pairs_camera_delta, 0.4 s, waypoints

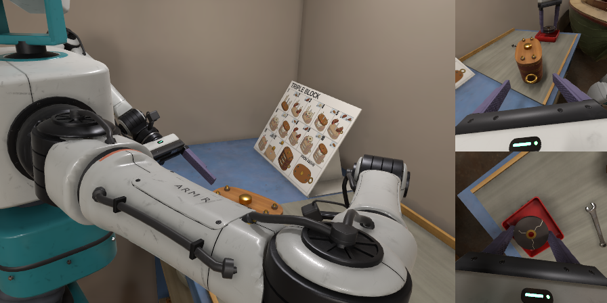R 202 277 599, -1 92 38, 34 -35 87, 89. L -83 93 955, 69 67 -28, -59 30 -75, 116. Base. Camera 552, 1 -93 -38

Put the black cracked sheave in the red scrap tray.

R: position x=+5 y=+21 z=+14 grip=-10 | L: position x=-1 y=-1 z=+0 rotation rx=-0.5 ry=+0.1 rz=-0.4 | base forward=-1 left=+0 turn_left=+0.0
